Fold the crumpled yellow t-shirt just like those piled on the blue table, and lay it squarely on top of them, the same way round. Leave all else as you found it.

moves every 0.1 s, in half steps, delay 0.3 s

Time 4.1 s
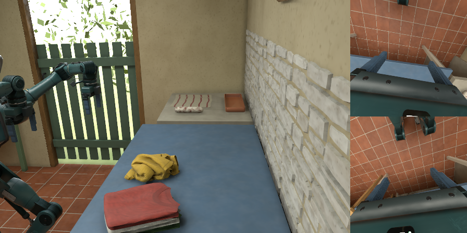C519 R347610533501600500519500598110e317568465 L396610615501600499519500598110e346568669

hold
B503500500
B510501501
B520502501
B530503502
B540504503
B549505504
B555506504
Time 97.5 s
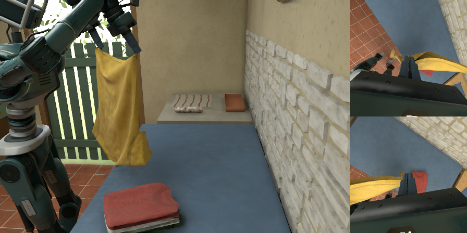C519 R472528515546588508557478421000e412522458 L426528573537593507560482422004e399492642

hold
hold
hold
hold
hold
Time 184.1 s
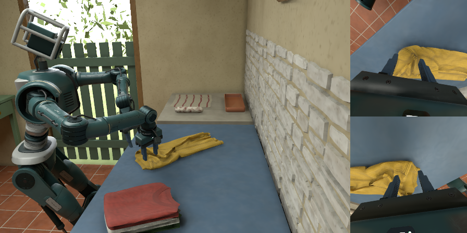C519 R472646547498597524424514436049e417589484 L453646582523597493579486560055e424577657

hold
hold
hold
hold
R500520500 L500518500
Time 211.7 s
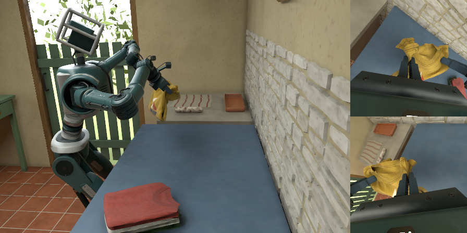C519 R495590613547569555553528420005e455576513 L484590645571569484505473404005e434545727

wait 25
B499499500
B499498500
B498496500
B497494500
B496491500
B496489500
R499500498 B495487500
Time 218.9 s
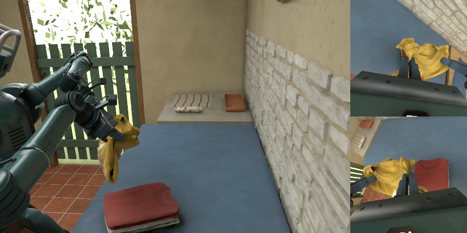C519 R459590468547569555553528420005e421576369 L448590500571569484506473404005e398545584

B491478500
B492479501
B492482501
B493484500
B494486500
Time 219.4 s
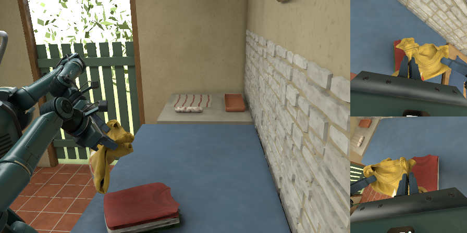C519 R456590456547569555553528420005e417576355 L445590487571569484506473404005e395545570

B495488500
B496490500
B497492500
B498495500
B499497500
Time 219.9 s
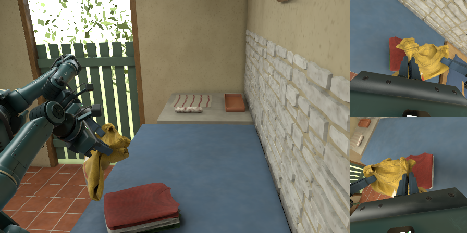C519 R454590446547569555553528420005e415576346 L443590478571569485506473404005e392545561

hold
hold
hold
hold
hold
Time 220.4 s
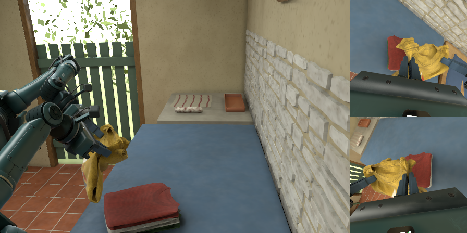C519 R453590444547569555553528420005e415576344 L443590476571569485506473404005e392545558

hold
hold
hold
hold
hold
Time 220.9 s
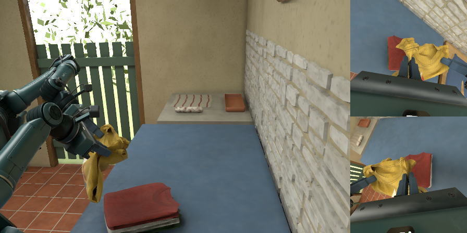C519 R453590444547569555553528420005e415576344 L443590476571569484506473404005e392545558

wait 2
R510508502 L510508502498502501500
R517518504501500502500 L518518506
R522522506502498504500 L523522508498502501500
R524522505 L522520506496504502500
R522520506503498501500 L522520506
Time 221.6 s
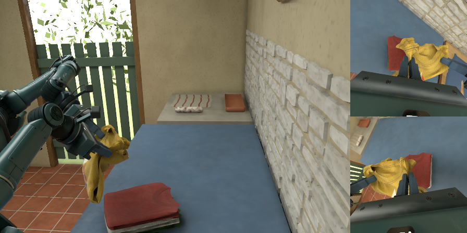C519 R455591445547569555553528420005e415577344 L444591476571569484505472404005e392546559

R521520504 L520522507498502501500
R521522504502500504500 L520522507498502501500
R521522504502500504500 L522520506496504502500
R520520507502498504500 L523520508
R519520505 L520522507496502502500
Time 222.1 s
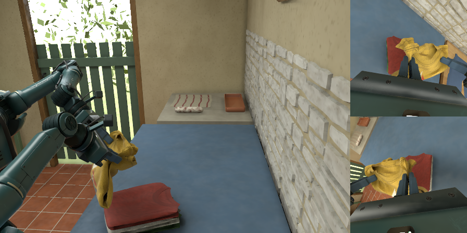C519 R460597446545569557554530421005e416580345 L450597478569569481504470405005e393551561

R517522504501498502500 L515522505496502502500
R512524504503498503500 L510522504496504502500
R510524502 L508522503
R509524501502498504500 L508524503496502500500
R507524501502498504500 L508524503496502500500
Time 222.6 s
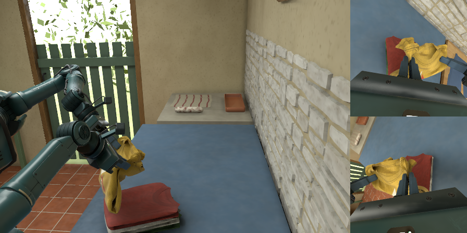C519 R465602447542569558554532422005e417583347 L455602480568570478503467406005e393556563

R507524501502498504500 L509524505496502502500
R510522502502498504500 L508524503496502502500
R510522502503498503500 L508522503496504502500
R504514500 L505514502
hold
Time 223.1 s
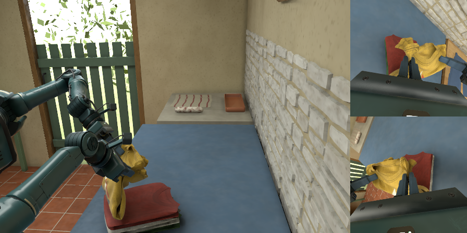C519 R468609448539570561555536424005e417586347 L457609481567570474501464407005e393561564

hold
hold
hold
hold
hold
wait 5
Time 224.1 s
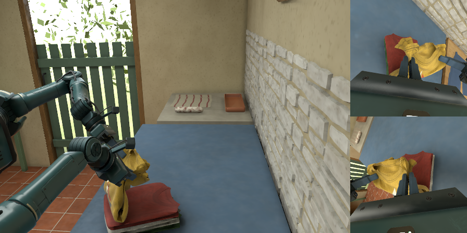C519 R469611448538569562555537425005e417588347 L458611481566570472500463407005e393563565

R508506503 L508506503
R515512505501498502500 L515512505498500501500
R518518506 L518516506
R518516506501500502500 L518516506498502501500
R518514506501500502500 L518516507498502501500
R519516505 L516516508
R518516506502498504500 L516514506498502501500
R515514505 L515512505498502501500
